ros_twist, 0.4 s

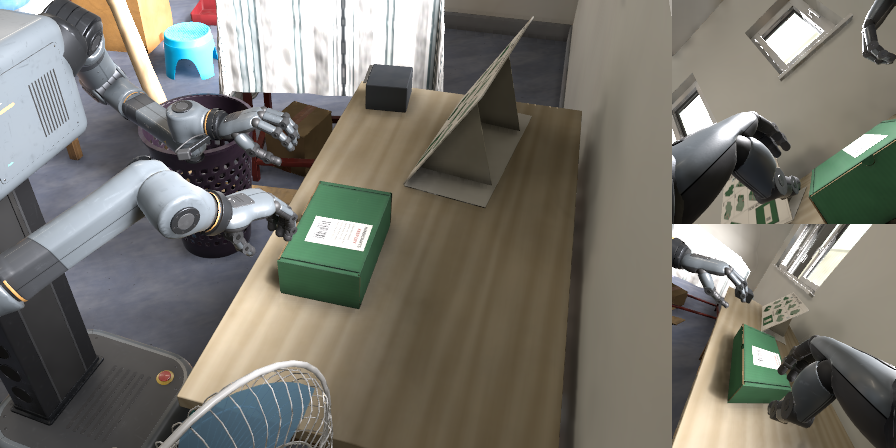R 586 -36 198, 11 23 -97, 42 87 26, 40, tips 17 19 123, 26 75 125, 6 75 125, -15 75 121. L 488 252 163, 81 7 -58, -58 -4 -81, 40, tips 17 -19 124, 26 -75 125, 6 -75 125, -15 -75 121. Base. Camera 1008 -766 926, -28 71 -64, 93 36 -2

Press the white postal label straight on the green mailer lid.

finished: true
